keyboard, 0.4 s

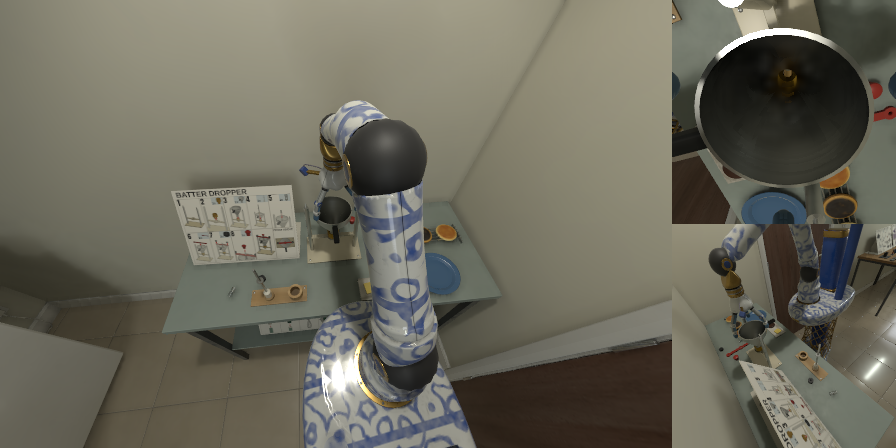R -9 533 514, -2 100 -3, 67 3 75, 140, tips 0 -78 147, 68 39 147, -68 39 147. Base. Camera 805, 0 78 63, 100 0 0

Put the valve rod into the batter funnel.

> a30 r40 s27 x29 thumb 0 12 -1 index -13 -7 -1 middle 15 -7 -1
